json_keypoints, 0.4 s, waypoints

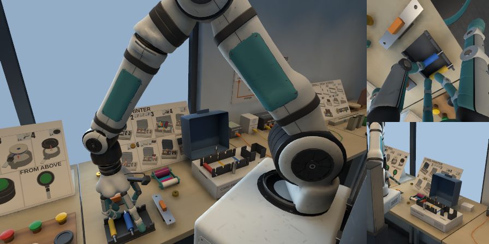R 452 209 83, -4 -12 -99, 37 92 -12, 31, tips 0 -23 147, 108 -35 134, 14 19 147, -14 19 147, -112 -37 129. Base. Camera -18 434 567, 64 -67 -37, -72 -69 1
{"arm": {"points": [456.5, 223.2, 202.5, 442.9, 185.8, 86.5, 461.6, 232.6, 80.3], "thumb": [0.0, -23.4, 146.9], "index": [107.8, -35.4, 133.7], "middle": [13.8, 18.8, 146.7], "ring": [-13.9, 18.9, 146.7], "little": [-112.4, -36.6, 129.4]}, "base": [0.0, 0.0, 0.000]}

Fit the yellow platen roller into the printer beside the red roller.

{"arm": {"points": [467.6, 269.0, 182.4, 454.6, 230.4, 66.6, 470.8, 279.3, 60.1], "thumb": [0.0, -23.9, 147.0], "index": [113.8, -37.4, 127.7], "middle": [13.9, 19.1, 146.8], "ring": [-13.7, 18.7, 146.3], "little": [-111.7, -36.4, 129.9]}, "base": [-0.3, 0.4, 0.000]}
